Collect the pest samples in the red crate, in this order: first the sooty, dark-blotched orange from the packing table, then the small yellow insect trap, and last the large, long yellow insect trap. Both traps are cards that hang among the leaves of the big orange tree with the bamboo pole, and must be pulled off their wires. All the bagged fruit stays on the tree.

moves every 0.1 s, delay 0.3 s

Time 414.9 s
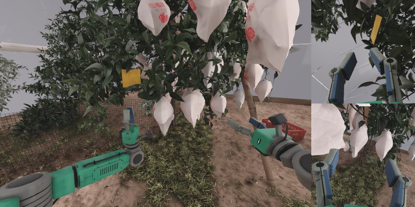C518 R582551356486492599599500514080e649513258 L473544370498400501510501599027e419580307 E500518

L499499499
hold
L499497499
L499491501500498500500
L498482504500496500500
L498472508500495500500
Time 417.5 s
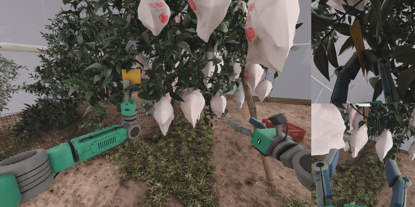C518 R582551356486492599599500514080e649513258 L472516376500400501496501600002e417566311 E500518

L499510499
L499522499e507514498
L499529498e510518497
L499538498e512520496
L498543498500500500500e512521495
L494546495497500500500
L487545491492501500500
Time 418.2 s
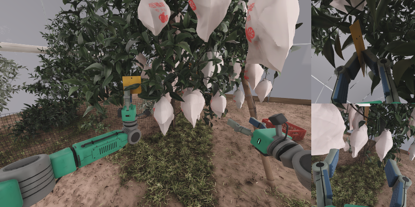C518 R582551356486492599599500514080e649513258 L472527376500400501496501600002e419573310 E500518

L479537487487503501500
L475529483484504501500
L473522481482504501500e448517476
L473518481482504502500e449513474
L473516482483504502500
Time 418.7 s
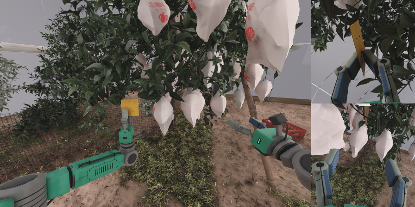C518 R582551356486492599599500514080e649513258 L466550372501401516499516599002e405584303 E500518

L474516481482504501500
L474515481482504501500
L474516481482504501500
L473516482482504501500
L473516482482504501500
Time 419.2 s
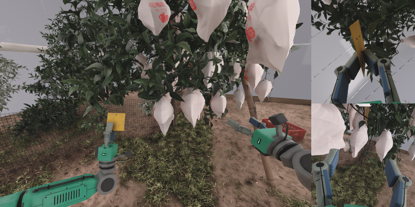C518 R582551356486492599599500514080e649513258 L452560362506413549505549587002e378587288 E500518

L474515482483504501500e466490467
L476515483484503501500
L482511486487503501500
L488507491492502501500
L494502496496501500500
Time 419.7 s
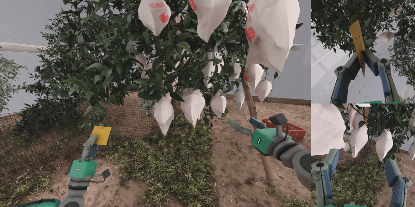C518 R583551356486492599599500514080e649513259 L438570353513434574509575565002e359582271 E500518

L498500499499500500500
hold
hold
L500498499
hold
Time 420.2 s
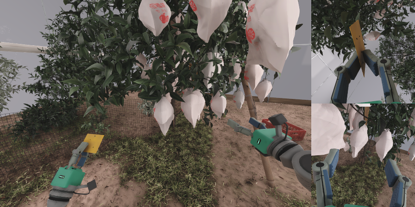C518 R583551356486492599599500514080e649513259 L434573350515443581510582556002e355579267 E500518

L501498499
hold
hold
L500498500
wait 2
B500498501
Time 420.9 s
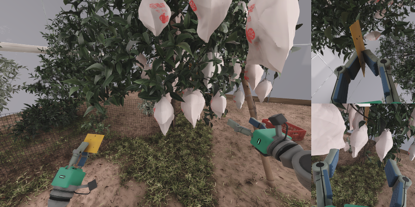C518 R582551356486492599599500514080e649513259 L434573350515443580510582557002e355579267 E500518

B500494503
B499488506
B499482509
B499477513
B499471516
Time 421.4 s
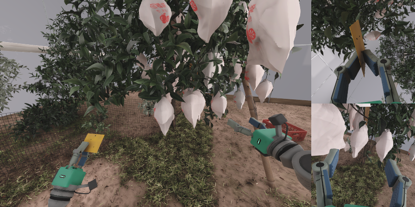C518 R583551356486492599599500514080e650513259 L435573350515442580510582557002e356579267 E500518

B499466519
B499461521
B499456524
L501498499 B499451527
B499447530
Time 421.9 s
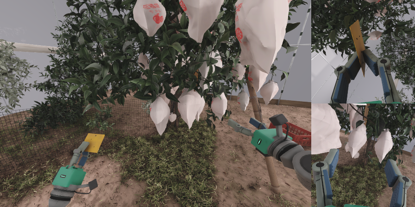C518 R583551356486492599599500514080e651514258 L435573350515442580510582557002e357579267 E500518

B499442532
B499438534
B498436535
B498433537
B499431538
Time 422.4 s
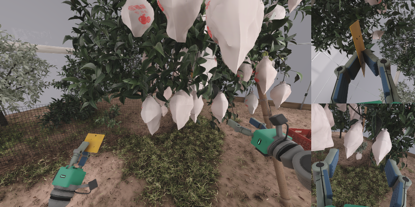C518 R583551356486492599599500514080e650514259 L435573350515443580510582557002e356579267 E500518

B500428540
B499427540
B499425541
B499425541
B499425541
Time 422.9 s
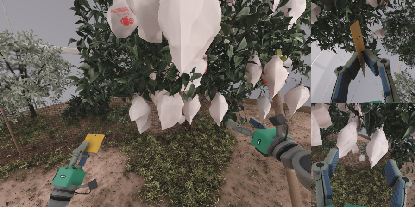C518 R583551356486492599599500514080e650513259 L435573350515443580510582557002e356579267 E500518

B499427541
B499428540
B499428540
B499429539
B499432537
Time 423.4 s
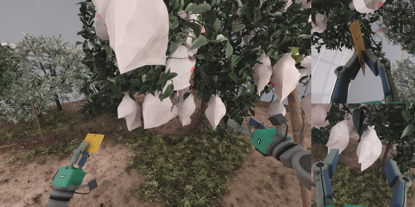C518 R582551356486492599599500514080e649513259 L434573350515443580510582557002e355579267 E500518

B499435536
B499438534
B499442532
B499446530
B499450528
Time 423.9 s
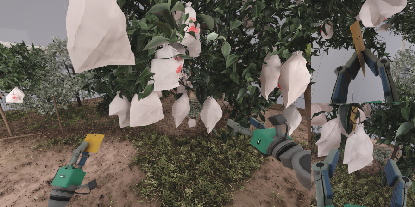C518 R582551356486492599599500514080e646513257 L434572350515443580510582557002e352579269 E500518

B499455525
B499460522
B499465519
B499470516
B499476513
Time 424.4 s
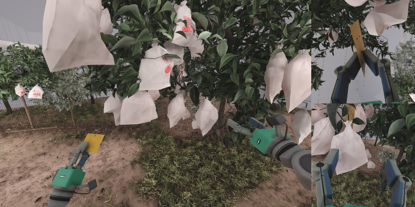C518 R582551356486492599599500514080e648513259 L434572350515443580510582557002e355579267 E500518

B499481511
B499487507
B500493504
hold
hold
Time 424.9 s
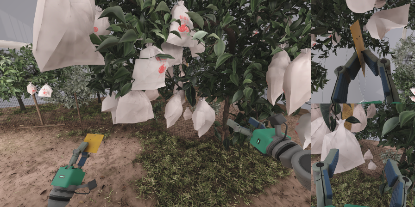C518 R582551356486492599599500514080e648513259 L434573350515443580510582557002e354579268 E500518

hold
hold
hold
R497490501501500500500
R494479502502499500500
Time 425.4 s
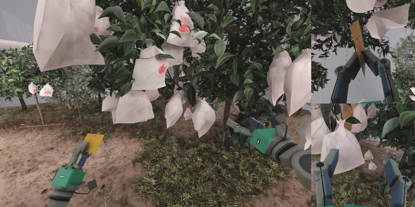C518 R582551356486492599599500514080e649513259 L434573350515443580510582557002e355579267 E500518

R490467504503498500500
R488459506503498501500
R486456509504499501500
R486459513504499500500e485479505
R488466521504498500500e483482511
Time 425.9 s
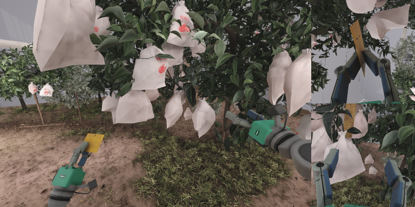C518 R579539358484488598599500516080e647508258 L434573350515442580510582557002e355579267 E500518

R489472528504498501500
R492482534503499501500
R494490537
R495495537502500500500
R496497535
